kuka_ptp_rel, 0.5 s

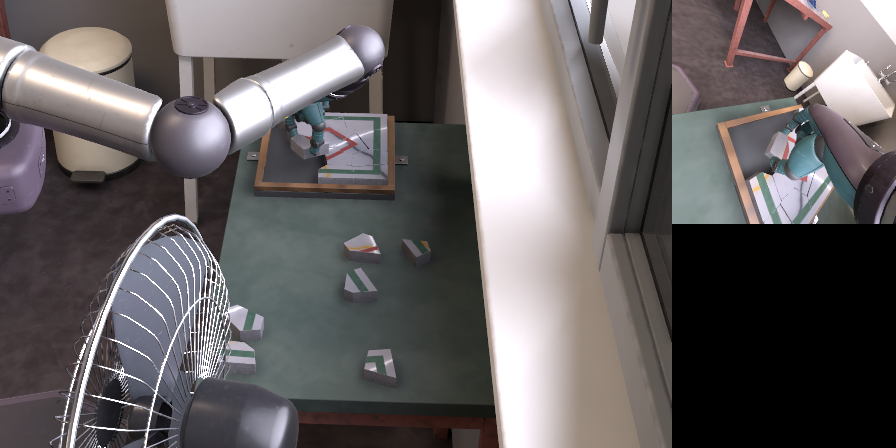R joints 36 95 87 74 -57 77 -81, 559 115 66, 0 1 -100, -40 92 1, 24, tips 15 20 124, 15 73 125, 6 45 63, -10 43 56, -22 42 51. Torso joints 694. Base. Camera 235 -1382 1052, 20 77 -60, 97 -24 1

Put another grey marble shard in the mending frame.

PTP_REL {A1 -2.41, A2 0.09, A3 -0.26, A4 -1.31, A5 0.29, A6 1.37, A7 -2.22}
GRIP(9.0)
